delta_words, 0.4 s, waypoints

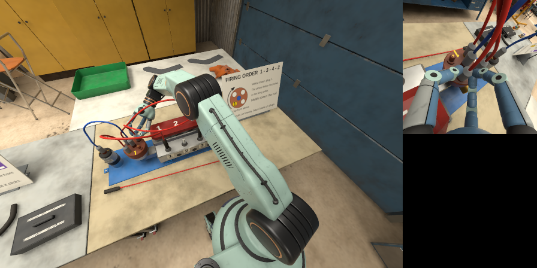R -310 517 364, -43 53 -73, -86 2 52, 12, tips 0 -22 147, 9 8 146, -2 8 142. Base. Head -20 55. Camera 697, 0 82 58, 100 0 0

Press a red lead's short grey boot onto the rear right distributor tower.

R left 2 down 9 near 1 ccw 1 close 12t500523489i485488489m511483488 B500500500
